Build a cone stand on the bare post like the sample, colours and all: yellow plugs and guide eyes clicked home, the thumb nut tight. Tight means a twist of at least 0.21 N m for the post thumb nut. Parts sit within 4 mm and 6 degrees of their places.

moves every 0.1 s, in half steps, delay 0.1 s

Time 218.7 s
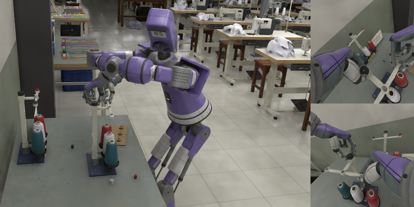C521 R450662673517570431403500476000t515535624i516554625m506545563r490543555e422634773 L438655650502600505597499475021t516471624i523432625m506437624r490457555e532610622

hold
hold
L499498509500522500500
L499498509500542500500
L499498509501552497500
L499498511501550497500t493472488i499519494m500506497
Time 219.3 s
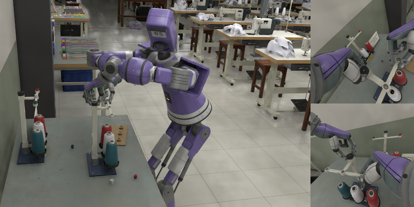C521 R450662673517571431403500476000t515535624i516554625m506545563r490543555e422634773 L438655649502600504592500460016t508467622i523431625m506439624r490457555e529613622

L503498514501534497500t512475490i499519494m499511495
L509498514502516499500t515485495i499518495m499508497
L511500509501506497500t512492499i498515496
Lt512493499i498514496
Lt512497501i498513497m500508498
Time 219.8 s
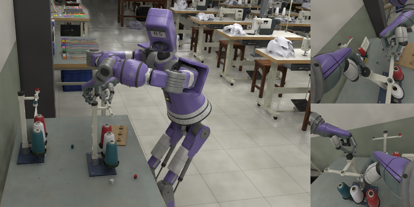C521 R450662673517570431403500476000t515535624i516553625m506545563r490543555e422634773 L436654650502600503582500443000t505450617i523437625m505442623r490457555e526615623

Lt511502502i499510497m501505499
Lt511506504i499508498m501503500
Lt511509505i499507498m500501499
Lt506509505i500506499
Lt505514505i500502499m500496500r500501503
R501498502 Lt504523506i500494500m500489501r500503506
Lt504528506i500489499m500486501r500502506
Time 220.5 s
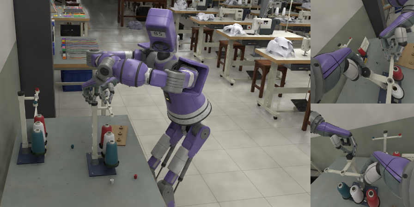C521 R450662673517570431403500476000t515535624i516553625m506545563r490543555e422634773 L436654650502600503582500443000t503452617i524436626m506438624r490458558e526615623

Lt506530507i500489500m500487501r500501506
Rt504533484i506471484 Lt509531506r500500506
Lt512527504i500498500
Lt512511501
Lt506498500
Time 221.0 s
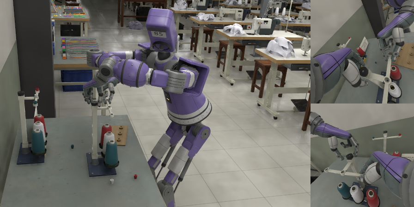C521 R450662673517570431403500476000t515535624i516554625m506545563r490543555e422635773 L438655651504600504582499443049t514489624i524425625m506425625r490459566e527615623

Lt501493500
hold
hold
Lt499498500
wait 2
R499498503t502517494i503484494 L500486500
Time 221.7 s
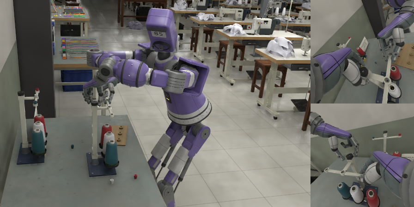C521 R450662673517570431403500476000t515535624i516554625m506545563r490543555e422635773 L438655651504600504582499443041t515481624i524425625m506425625r490459566e526615623

R499496504t500499500i500499500 L506472494500498500500
Ri500501500 L527462474498492501500e530480496
R499494504t500498500i499501499 L551464451498486501500e559484488
R499490511t500499499i499502499 L571474431498482501500e583500482
R495484517t500498499i499502499 L583490421498480501500e589512482
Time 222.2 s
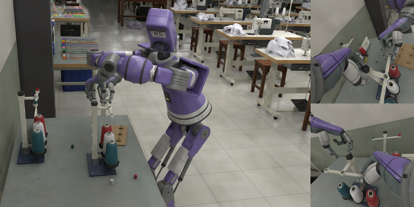C521 R450661674517570431403500476003t515532625i516556626m506545563r490543555e422634774 L444647644503600503585499448041t515481624i524425625m506425625r490459566e537613621

R491482522t500493500i499510500m500498503r500499504 L586510417498480501500e597520486
R484484527502500499500t499487500i499517499m500497505r500499505 L581524423500480500500
R461494539510498503500t499487500i499515500m500499507r500499505e501482559 L579540424498480501500
R439510549518494504500t500494500i500508500m500500504r500499506e506482578 L578552424498480501500
R427536546525492506500t500501500m500501506r500499505e508492571 L572560428498480501500
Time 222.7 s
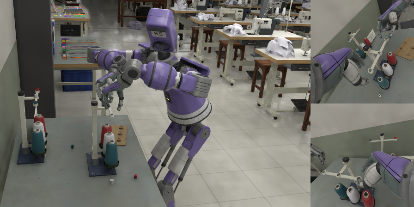C521 R444658682516573434403499475024t515519624i515573625m506542569r490542560e423630786 L466653624501600502593500464041t515481624i524425625m506425625r490459566e560621619

R428562538528490507500r500499504e509506545 L568564434498480501500
R430586524531490510500t500502500r500499502e504518524 L566576435497478499500
R439592515529490511500e501520504 L559578439497480499500
R444598509529492511500i500499500r500500501e498522488 L555584445498480501500
R445600506529492511500e497524480 L551584451498482501500
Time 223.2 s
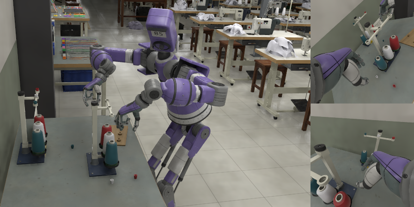C521 R425680690515590458406500466022t515521624i515573625m506543574r490540566e423634792 L484673606500600501599500484041t515481624i524425625m506425625r490459566e577629622

R445600506529492511500e497524473 L537566466498486501500
R443600507529490511500e498526469 L523548479500490500500
R439596508530490513500e497524467 L507524491
R437596509528492514500e498524463 L503508497
R441592508526492514500e499524460
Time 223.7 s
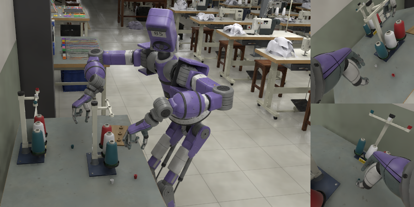C521 R412703693509598482409500459022t515521624i515572625m506543574r490540566e423640785 L489684601500600501600500491041t515481624i524425625m506425625r490459566e581632623

R443588507526492514500e501526460
R455564505518494511500e502520470
R470544504513496508500
R486520503
hold
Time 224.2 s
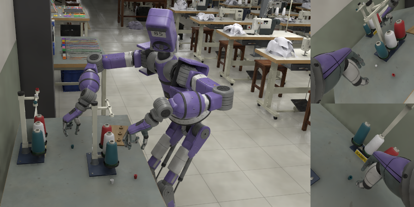C521 R400721695500600500411500454022t515521624i515572625m506543574r490540566e423645777 L489684601500600501600500491041t515481624i524425625m506425625r490459566e581632623

R500500500
hold
hold
R504520492t500504500i500496500
R507542485
R510554480t500504500i500496500
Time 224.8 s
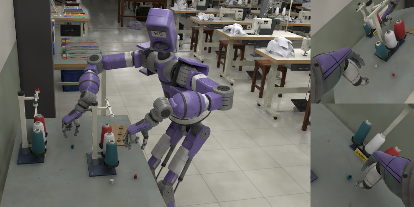C521 R401723694500600500411500454019t515523624i515571625m506543574r490540566e424647775 L489684601500600501600500491041t515481624i524425625m506425625r490459566e581632623

R510552480t500504500i500496500
R507540485500500500500i500496500
R505526490t500504500i500496500
R502512495t500504500i500496500e502502489
Rt500504500i500496500
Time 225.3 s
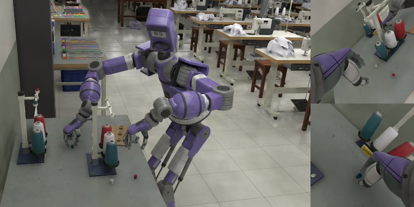C521 R402734690500600500411500454011t515528624i516565625m506543574r490540566e425653770 L489684601500600501600500491041t515481624i524425625m506425625r490459566e581632623

Rt500504500i500496500
Rt500504500i500495500 L500502500
Rt500504500i500495500
Rt500501500i500499500
Rt500506498i501494498m500500499r500500499
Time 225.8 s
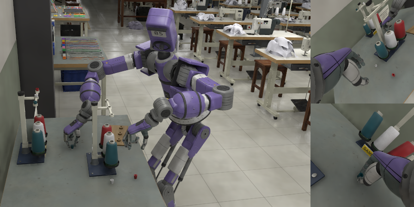C521 R402734690500600500411500454004t515532625i515561626m506543574r490540566e425653770 L489684601500600501600500491041t515481624i524425625m506425625r490459566e581631623

Rt501511496i502489496m500500497r500500497
R500498500t501514495i502486495
R504484499i502487495m500500497r500500497
R508462497500498500500t501514496i502486495m500500497r500500497
R519430493500492500500m500500497
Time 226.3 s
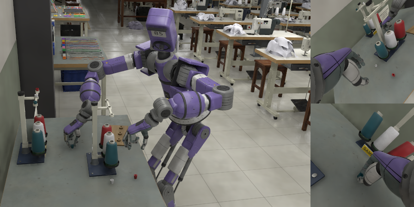C521 R403732690500600500411500454002t515534624i516559625m506543570r490540563e425651771 L489684601500600501600500491041t515481624i524425625m506425625r490459566e581632623

R530408490500484500500m500500497r500500497e488448513
R540394486500480500500e488436513
R543392485502480499500t503514496m500500497r500501497e491436510
R547390482502478499500e495438504
R547390482502478499500e498438505
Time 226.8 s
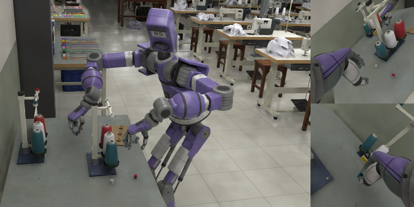C521 R412707687500600500419499442003t514534624i516559625m507544566r490541558e422636774 L489684601500600501600500491041t515481624i524425625m506425625r490459566e581632623

R548392479500478500500m500501497r500501498e500440500
R551394476499478498500e503442490
R556394472501478497500e504442488
R555398470502478499500e507444483
R558402465500478500500e510446473
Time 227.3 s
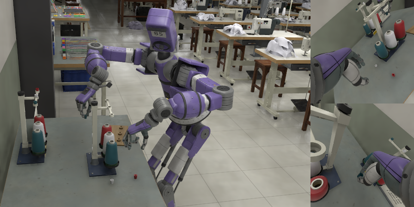C521 R425680681500600500432500427003t515534624i516559625m507545563r490542556e423622772 L489684601500600501600500491041t515481624i524425625m506425625r490459566e581632623

R562404459500478500500
R564412452502480499500
R564418446502480499500
R566426433499478498500
R562440423499478498500e530466428
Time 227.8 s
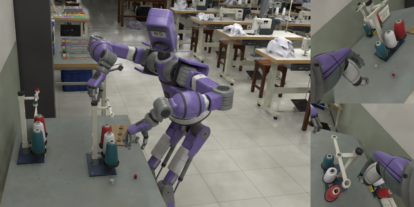C521 R441657669500600500447500415003t515534624i516559625m507545563r490542556e428610759 L489684601500600501600500491041t515481624i524425625m506425625r490459566e581632623

R557460408500478500500
R547478397498480501500
R537498388498480501500
R524512392498480501500
R513516415498484501500e537520434
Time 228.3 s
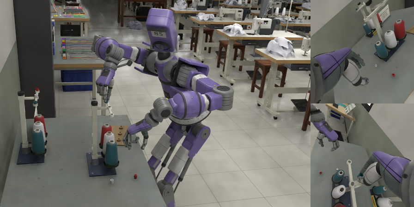C521 R453650645500600501463501407003t515534624i516559625m507545563r490542556e438610736 L489684601500600501600500491041t515481624i524425625m506425625r490459566e581632623

R504516444498490501500e526512459
R499508473498496501500e513504483
Re504506492
hold
hold
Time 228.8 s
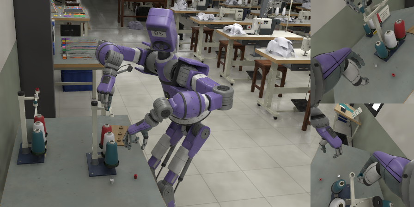C521 R455653634500600500470500405003t515534624i516559625m507545563r490542556e442612730 L489684601500600501600500491041t515481624i524425625m506425625r490459566e581632623

hold
hold
hold
R509504497497500499500
R519506493497500497500
R520510491
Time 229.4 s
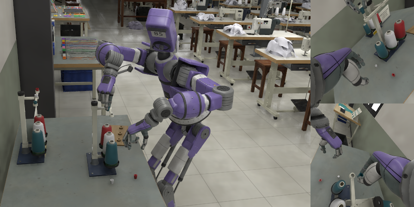C521 R456653634501600499469499405003t515534624i516559625m507545563r490542556e442612730 L489684601500600501600500491041t515481624i524425625m506425625r490459566e581632623

R516510492
R511512494499500498500
R508512497
R504510499
R502506499
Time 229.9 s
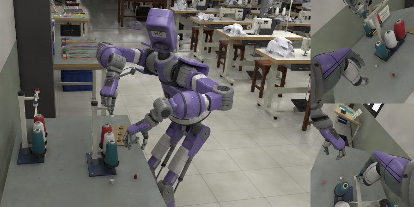C521 R459656632502600498469499405003t515534624i516559625m507545563r490542556e442614729 L489684601500600501600500491041t515481624i524425625m506425625r490459566e581632623

R500506500t503514495i502488496r500501500
R500508500
R500508500
R500510500
hold
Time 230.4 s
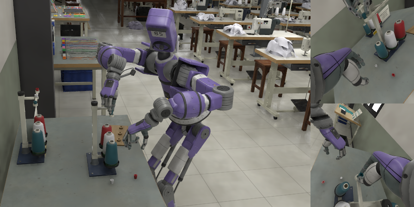C521 R459656632502600498469499405003t515534624i516559625m507545563r490543556e442614729 L489684601500600501600500491041t515481624i524425625m506425625r490459566e581632623

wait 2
R500502500
R500496500
R501496502
R503498501
R501502502
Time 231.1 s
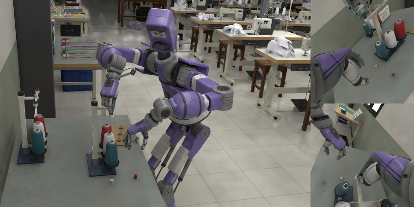C521 R459656633502600498469499405003t515534624i516559625m507545563r490543556e442614729 L489684601500600501600500491041t515481624i524425625m506425625r490459566e581632623

R500506500
R500508500
R500508500
R500506500
hold
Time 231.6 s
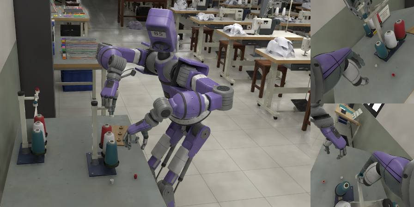C521 R459657633502600498469499405003t515534624i516559625m507545563r490543556e442615729 L489684601500600501600500491041t515481624i524425625m506425625r490459566e581632623

hold
Rt503517494i503484494
R500502500t504526490i505475489
R500508500t504529487i505472486
R500516500t505529487
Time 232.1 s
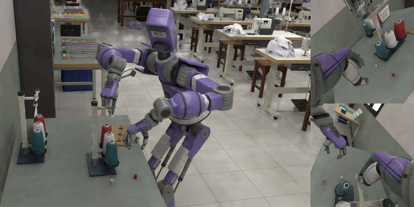C521 R459658633502600498469499405002t516535624i516559625m507545563r490543556e442615729 L489684601500600501600500491041t515481624i524425625m506425625r490459566e581632623

R500522500
R500526500
hold
Rt503528487i505471486
R502514499
R502506499
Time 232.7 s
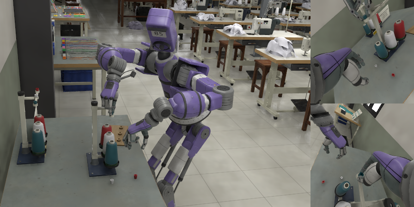C521 R459658633502600497469498405002t515535623i516559625m507545563r490543556e442615729 L489684601500600501600500491041t515481624i524425625m506425625r490459566e581632623

R499498498
R500494500e502492499
R500494500e503490503
hold
hold
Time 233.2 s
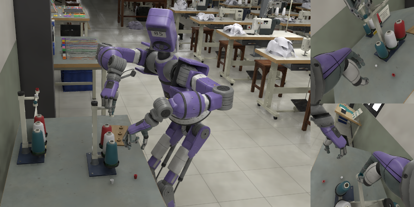C521 R459658633502600499469499405002t515535624i516559625m507545563r490543556e442614729 L489684601500600501600500491041t515481624i524425625m506425625r490459566e581632623

hold
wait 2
Lt500503501i499495501m500504498
Lt500513502i497485502m499517487
Lt500523500i496476500m499530468
Lt500526498i494479498m500525458
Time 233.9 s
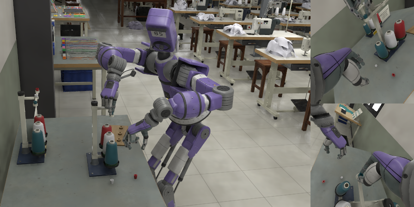C521 R459658633502600498469499405002t515535624i516559625m507545563r490543556e442614729 L489684601500600501600500491048t515489626i522415627m505437617r490459566e581632623

Lt501519497i494484497m501513464
Lm501502484
Lt500504499m501501494
Lm500500497
hold
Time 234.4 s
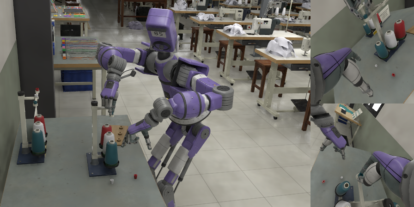C521 R459658633502600498469499405002t515534624i516559625m507545563r490543556e442614729 L489684601500600501600500491072t515512623i515395624m506457576r490459566e581632623

Rt503523491i504478490 Lt500497501i500508502
R500494500t501508498i501492498 L497506499500498500500t500492502i500513502
Rt500499500i499500500 L493514498t500489501i500516501
R502494499i498501500 L493522498500496500500t500489501i500512500
R500492500t500499499i499502499 L491526499500496500500t500489500i500510500
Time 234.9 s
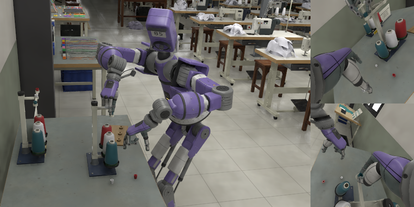C521 R459657633502600498469499405005t515532624i516560626m507545563r490543556e442614729 L488686600500600501600500493053t515502625i516412626m506456575r490459566e580632623

R501486502t500499499i500502499 L490536501500494500500t500489500i500512500
R498478505500498500500t500495500i500506500m500500502r500499501 L488546502500490500500t500489500i500511500
R484464520500492500500t500493501i500507501m500497504r500499505 L495550510500488500500t500490500i500510500
R467452539500488500500m500499507r500497507 L500548519498488501500t500490500
R451452559500484500500m500500504r500498507 L507546525498488501500t500491500
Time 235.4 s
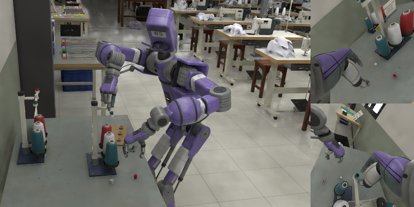C521 R456649637502600498474499403014t515526624i516567626m507542567r490541560e440611733 L486697602500600500600500501030t515486625i516426626m506456574r490459566e579633622

R443460573501480502500t500499500m500500503r500499505e457492572 L510546530500488500500t500499499i500505499r500500499
R436472579503478501500m500500502e457500576 L514544535500488500500t501489498i501514497m500500497r500500498
R435486582502478499500r500500502e458510580 L518542540500488500500t500497500i499500500m501500500r500501500
R435502582502478499500m500500502 L518538538500488500500t500492499i500504499m500500499r500500499
R435518582502480499500m500500502 L517542536500490500500t499502501i499492501m500500502r500500501
